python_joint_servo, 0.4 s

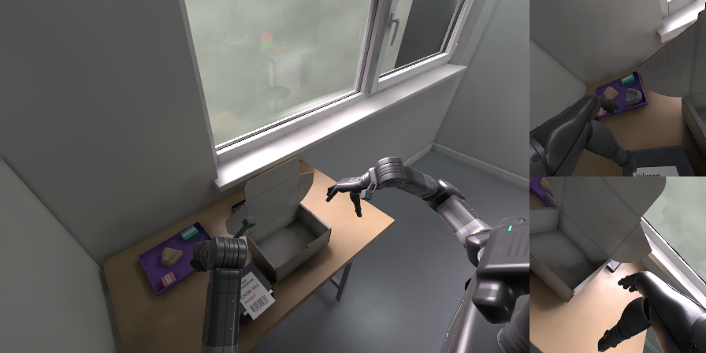R joints 70 57 -34 125 -118 102 -132, 471 -267 131, 0 0 -100, 100 0 0, 96, tips 15 -12 123, 21 106 124, 4 106 125, -13 107 122, -28 104 102. L joints 86 33 -55 90 49 -91 54, 635 169 126, 2 -11 -99, -99 -15 -1, 96, tips 15 9 124, 24 -103 125, 6 -103 125, -10 -40 66, -21 -39 60. Torso joints 185. Base. Camera 249 338 774, 54 -54 -64, -74 -68 -5
right.servo_j([1.215, 1.000, -0.596, 2.182, -2.066, 1.773, -2.299])
right.gripper.move(0.096)
right.move_thumb(0.015, -0.012, 0.123)
right.move_index(0.021, 0.106, 0.124)
right.move_middle(0.004, 0.106, 0.125)
right.move_ring(-0.013, 0.107, 0.122)
right.move_little(-0.028, 0.104, 0.102)
left.servo_j([1.509, 0.575, -0.968, 1.564, 0.862, -1.581, 0.946])
left.gripper.move(0.096)
left.move_thumb(0.015, 0.009, 0.124)
left.move_index(0.024, -0.103, 0.125)
left.move_middle(0.006, -0.103, 0.125)
left.move_ring(-0.010, -0.040, 0.066)
left.move_little(-0.021, -0.039, 0.060)
torso.move(0.185)
base.move(0.000, 0.000, 0.000)

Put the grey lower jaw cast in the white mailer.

right.servo_j([1.213, 1.001, -0.595, 2.183, -2.065, 1.771, -2.299])
left.servo_j([1.552, 0.334, -0.985, 1.057, 0.758, -1.334, 0.994])
left.gripper.move(0.088)
left.move_thumb(0.015, 0.005, 0.125)
left.move_index(0.024, -0.101, 0.126)
left.move_middle(0.006, -0.099, 0.126)
left.move_ring(-0.010, -0.041, 0.066)
